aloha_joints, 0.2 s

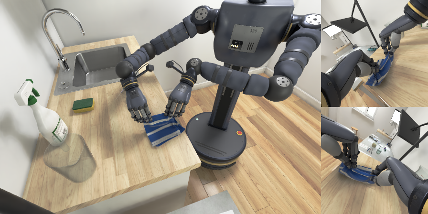R joints 47 50 -35 84 95 -61 -28, 617 -255 979, 8 33 -94, 71 65 29, 0, tips 15 41 125, 22 52 126, 6 52 126, -12 46 121, -28 49 110. L joints 71 -8 -86 86 10 -90 98, 557 -191 983, 40 -19 -90, -92 -11 -38, 0, tips 17 -45 125, 24 -56 127, 4 -52 126, -12 -47 121, -28 -49 109. Torso joints 697. Camera 972 12 1482, -61 -36 -71, -46 89 -5
[1.239, -0.141, -1.499, 1.499, 0.172, -1.568, 1.717, 0.00, 0.017, -0.045, 0.125, 0.024, -0.056, 0.127, 0.004, -0.052, 0.126, -0.012, -0.047, 0.121, -0.028, -0.049, 0.109, 0.827, 0.869, -0.607, 1.461, 1.650, -1.062, -0.485, 0.00, 0.015, 0.041, 0.125, 0.022, 0.052, 0.126, 0.006, 0.052, 0.126, -0.012, 0.046, 0.121, -0.028, 0.049, 0.110, 0.697]

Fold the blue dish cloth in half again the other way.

[1.310, -0.092, -1.519, 1.506, 0.229, -1.511, 1.721, 0.00, 0.018, -0.068, 0.116, 0.020, -0.036, 0.119, 0.004, -0.044, 0.122, -0.012, -0.047, 0.121, -0.028, -0.050, 0.109, 0.923, 0.812, -0.642, 1.396, 1.612, -1.112, -0.451, 0.00, 0.021, 0.083, 0.100, 0.018, 0.026, 0.114, 0.005, 0.040, 0.119, -0.012, 0.047, 0.121, -0.028, 0.049, 0.110, 0.698]
